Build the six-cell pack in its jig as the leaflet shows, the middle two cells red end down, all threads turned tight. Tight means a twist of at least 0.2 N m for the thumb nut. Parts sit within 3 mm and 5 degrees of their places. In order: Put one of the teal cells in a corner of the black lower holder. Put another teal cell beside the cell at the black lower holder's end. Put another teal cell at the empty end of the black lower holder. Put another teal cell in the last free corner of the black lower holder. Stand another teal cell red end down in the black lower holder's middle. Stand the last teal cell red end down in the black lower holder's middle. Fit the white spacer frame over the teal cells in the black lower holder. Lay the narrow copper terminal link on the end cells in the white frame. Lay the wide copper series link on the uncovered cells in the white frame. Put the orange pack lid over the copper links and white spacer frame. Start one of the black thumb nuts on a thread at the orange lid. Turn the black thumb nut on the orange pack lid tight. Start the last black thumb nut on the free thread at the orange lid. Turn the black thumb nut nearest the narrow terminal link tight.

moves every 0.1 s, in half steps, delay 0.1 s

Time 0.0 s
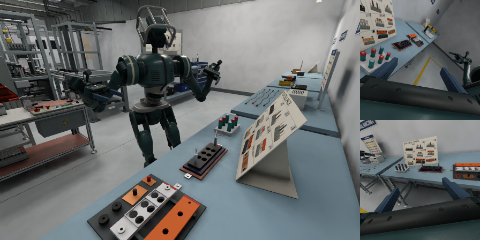C522 R426546450594525478478496402110e365578521 L549535524463526411411463526110e552584611

hold
R500494500 L500494500
R500480500e500482500 L500482500e500482500
R500468500e502466502 L500468500e496466501
R500466500e503462504 L500466500e494462501
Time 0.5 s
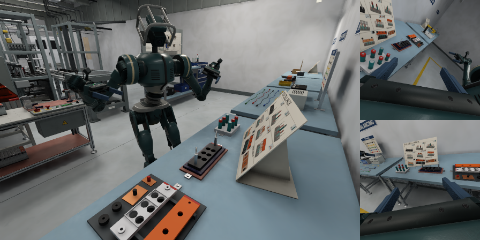C522 R426542450594525478478496402110e365574521 L549531524463526411411463526110e552580611

R500476500e500472502 L500476500e498474500
L500488500e500488500
R500498500
hold
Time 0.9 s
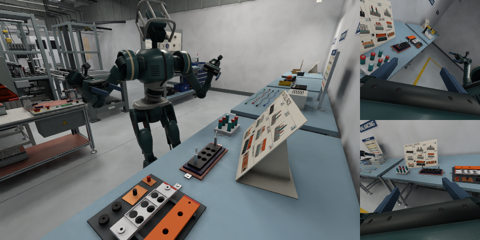C522 R426539450594525478478496402110e365571521 L549528524463526411411463526110e552577611

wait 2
B500499501
B501496502
B502493505
B503489507
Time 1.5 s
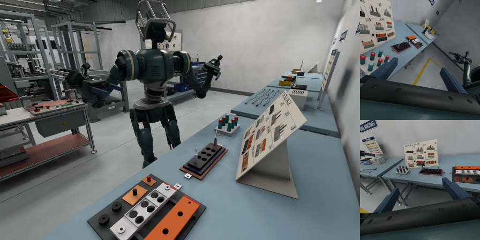C522 R426539449594525478479496402110e365571519 L548528524464526411411463525110e551577610

B505486510
B506483512
B507479514
B507476516
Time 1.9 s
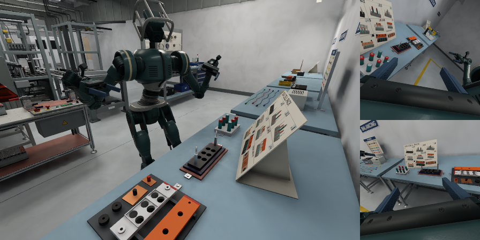C522 R426539442595525482482496402110e362571510 L546528521467526410410463523110e545577607

B508473518
B509471520
B510469522
B511467523
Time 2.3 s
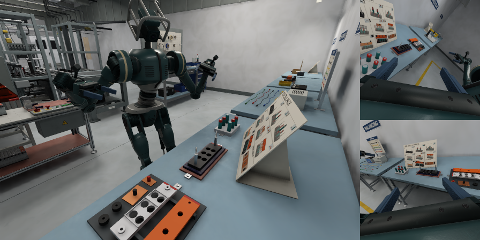C522 R425539430596525487488496401110e358571493 L541528516472526408409463517110e534577601

B511466523
B511465524
B512463525
B512463526
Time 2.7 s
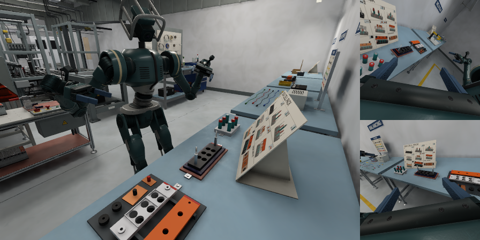C522 R426539415597525494495496400110e355571472 L535528509479526406408463510110e522577593

B512463526
B512462526
B512462526
B512463526
